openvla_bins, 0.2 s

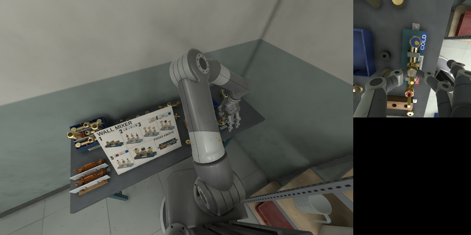R 330 3 894, 0 60 80, 48 70 -52, 16, tips 0 -22 176, 30 94 176, 0 17 176, -30 95 176. Camera 819, 0 -59 -80

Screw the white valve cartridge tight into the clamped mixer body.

128 128 127 129 135 136 2 128 128 128 128 128 128 128 128 128 128 128 128
